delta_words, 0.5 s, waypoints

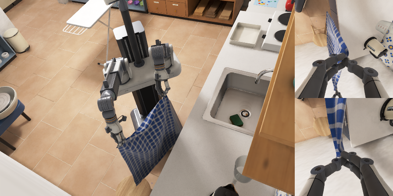R -331 1052 539, 4 92 -38, 77 -27 -57, 0, tips 0 -2 143, 12 1 146, -12 3 146. L -89 1052 832, 1 84 -54, 77 -35 -53, 0, tips 0 6 144, 12 -4 146, -12 -3 147. Camera 2336, -14 78 61, 98 17 0

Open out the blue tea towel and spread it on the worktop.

R right 57 down 99 away 27 tipaway 10 ccw 4 tipleft 2t500522485i500480488m500478487 L right 35 down 99 away 45 tipaway 18 ccw 4 tipleft 2t500473482i500522487m500524486
